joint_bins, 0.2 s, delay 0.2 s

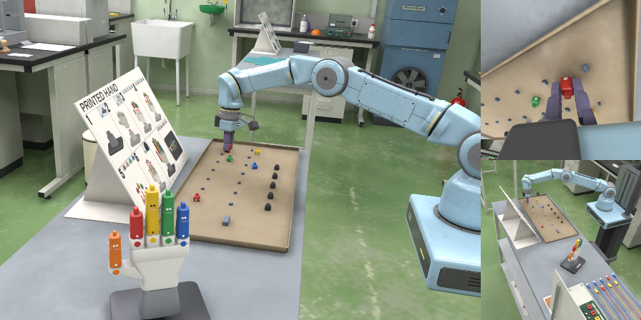R joints 25 70 2 40 -20 84 -36, 712 -274 924, 2 11 -99, -24 -96 -11, 17. Torso joints 582. Base. Camera 458 1094 1430, 14 -92 -37, -98 -18 7

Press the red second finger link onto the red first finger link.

125 119 127 139 131 124 139 0 128 128 128 128
